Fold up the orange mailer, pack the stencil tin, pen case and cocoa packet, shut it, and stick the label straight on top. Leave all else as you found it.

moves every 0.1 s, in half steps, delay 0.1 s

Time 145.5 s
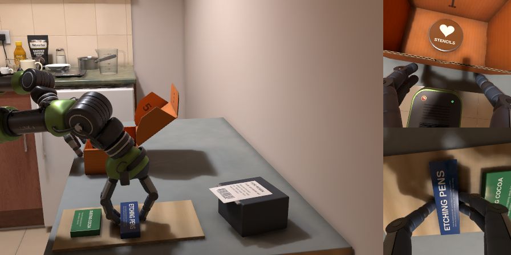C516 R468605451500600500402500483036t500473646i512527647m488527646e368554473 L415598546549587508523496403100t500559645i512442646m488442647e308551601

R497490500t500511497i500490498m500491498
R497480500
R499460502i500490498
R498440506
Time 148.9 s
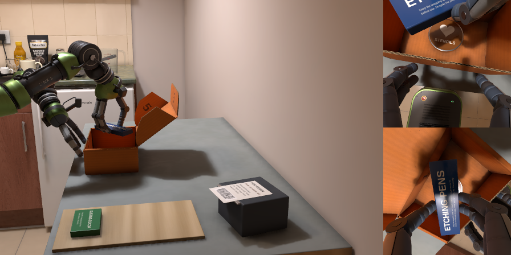C516 R440584553504600501434504425035t500474645i512526647m488526646e362555487 L415598546549587508523496403100t500559645i512442646m488442647e308551601

hold
R500522500499500502500
R501548498498500506500
R500568497499500509500
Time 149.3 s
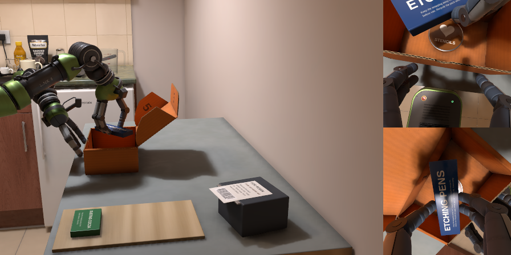C516 R440587553503600500434502425035t500474645i512526647m488526646e362555487 L415598546549587508523496403100t500559645i512442646m488442647e308551601

R500572497499500509500
R498564499
R497554500
R497542500
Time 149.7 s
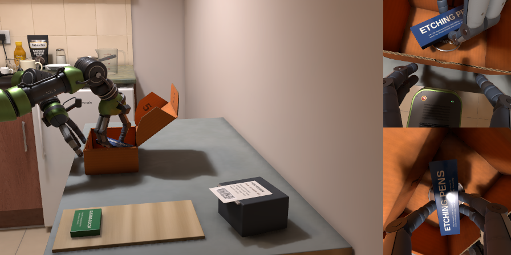C516 R441598553499600500434499425035t500474645i512526647m488526646e362555486 L415599546549587508523496403100t500559645i512442646m488442647e308551601

R498532499
R498520499
R498512499t500507499i500492498m500493499
Rt500502500i500497500m500498500
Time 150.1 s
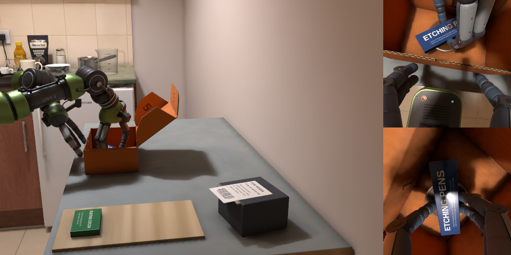C516 R441603553499600500434499425035t500474645i512526647m488526646e362555486 L415598546549587508523496403100t500559645i512442646m488442647e308551601

Rt500499500i500501500m500501500
Rt500498500i500503500m500503500
Rt500497500i500504500m500504500
Rt500496500i500504500m500504500
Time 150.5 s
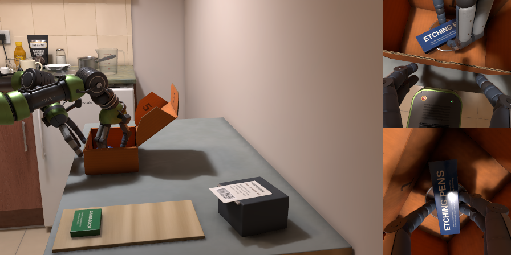C516 R440603553499600500434499425041t500471646i512529647m488529647e362555486 L415598546549587508523496403100t500559645i512442646m488442647e308551601

Rt500495500i500505500m500504500
hold
Ri500502500
hold
R498496499t500499500
R498488499
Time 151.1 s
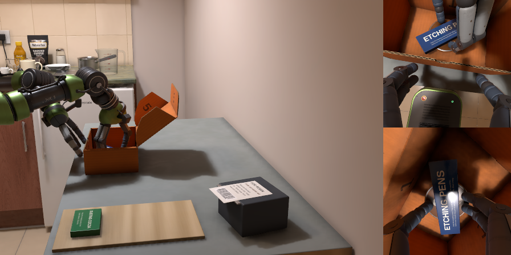C516 R440603553499600500434499425049t500467646i512533647m488532647e362555486 L415598546549587508523496403100t500559645i512442646m488442647e308551601

R498472499
R498448499
R499424494t500496500i500504500m500504500
R501406471502502494500t500490500i500510500m500511500
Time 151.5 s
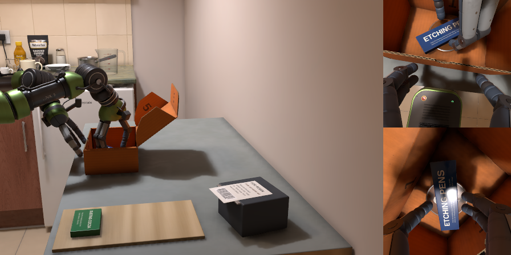C516 R440598552499600500434499425049t500466645i512533647m488532647e362555486 L415598546549587508523496403100t500559645i512442646m488442647e308551601

R502404440503504490500m500510500
R504428396501510491500t500493500
R509458363499514494500
R512482341500518497500
